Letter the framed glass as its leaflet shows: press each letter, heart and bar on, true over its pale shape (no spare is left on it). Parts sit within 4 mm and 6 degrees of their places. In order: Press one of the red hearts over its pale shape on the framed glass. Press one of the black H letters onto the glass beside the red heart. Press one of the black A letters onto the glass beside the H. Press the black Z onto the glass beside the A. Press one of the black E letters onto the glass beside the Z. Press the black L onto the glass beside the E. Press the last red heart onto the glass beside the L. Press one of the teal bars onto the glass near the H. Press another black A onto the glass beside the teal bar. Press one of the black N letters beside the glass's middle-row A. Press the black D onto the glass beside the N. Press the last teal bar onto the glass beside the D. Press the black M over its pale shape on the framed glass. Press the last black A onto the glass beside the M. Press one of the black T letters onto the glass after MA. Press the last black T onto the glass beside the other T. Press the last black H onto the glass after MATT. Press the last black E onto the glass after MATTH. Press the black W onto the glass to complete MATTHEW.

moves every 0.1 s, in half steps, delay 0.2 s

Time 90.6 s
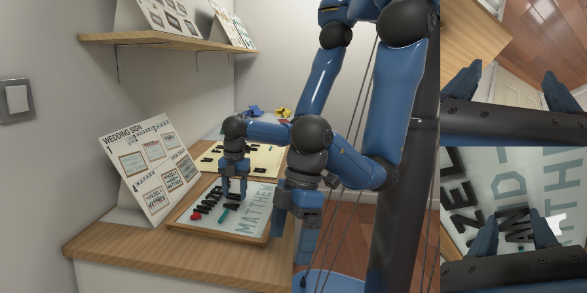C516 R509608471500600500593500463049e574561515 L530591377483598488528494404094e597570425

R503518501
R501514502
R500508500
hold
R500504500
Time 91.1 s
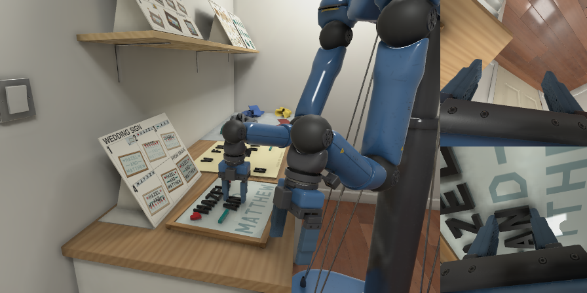C516 R509611471500600500593500463049e574562516 L530591377483598488528494404094e597570425

R500500500500500500514
hold
hold
hold
hold
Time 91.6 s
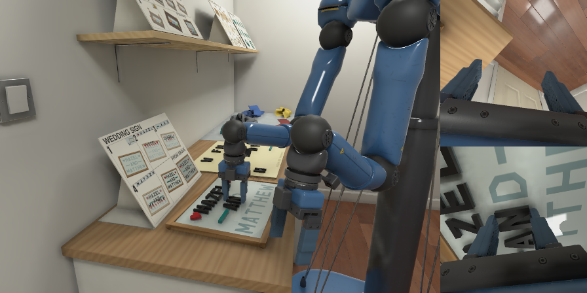C516 R509611471500600500593500463053e574562516 L530591377483598488528494404094e597570425

hold
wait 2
R501486502
R503474508
R506476523
R510484543
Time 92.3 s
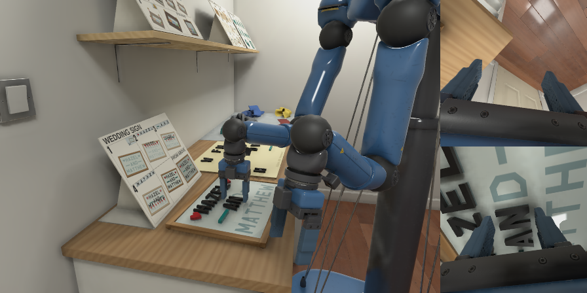C516 R509609471500600500593500464063e574562516 L530591377483598488528494404094e597570425

R517492570
R522496592500498500500
R523500602
R524500604500498500500
R524500604
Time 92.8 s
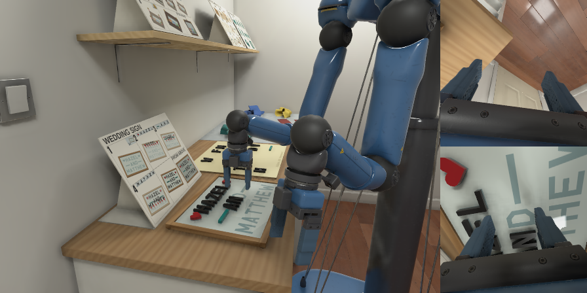C516 R513606489500600500593500464063e580566524 L530591377483598488528494404094e597570425

R522500604
R522502604502498499500
R524502606
R524500606
R524500604
